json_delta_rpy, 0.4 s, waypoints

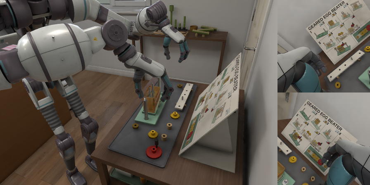R 716 53 210, -1 0 -100, 85 52 -1, 62, tips 21 19 153, 34 103 155, 9 100 154. L 562 434 183, 1 1 -100, -99 -16 -1, 52, tips 21 -22 153, 33 -94 154, 9 -94 154. Base. Camera 1102 -403 605, -59 60 -54, 74 67 -6

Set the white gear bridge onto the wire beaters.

{"right": {"position": {"x": 2.2, "y": -3.0, "z": -2.0}, "rotation": {"roll": -0.2, "pitch": -0.5, "yaw": -0.5}, "grip": 0.36, "thumb": {"thumb_x": 0.0, "thumb_y": 6.5, "thumb_z": 0.0}, "index": {"index_x": 0.0, "index_y": -11.8, "index_z": -0.1}, "middle": {"middle_x": 0.0, "middle_y": -12.1, "middle_z": 0.0}}, "left": {"position": {"x": 73.5, "y": -49.1, "z": -53.1}, "rotation": {"roll": -0.1, "pitch": -1.3, "yaw": 4.6}, "thumb": {"thumb_x": 0.2, "thumb_y": 0.4, "thumb_z": 0.1}, "index": {"index_x": 0.0, "index_y": 0.2, "index_z": 0.5}, "middle": {"middle_x": 0.0, "middle_y": 0.2, "middle_z": 0.1}}, "base": {"forward": 0.0, "left": 0.1, "turn_left": 0.0}}
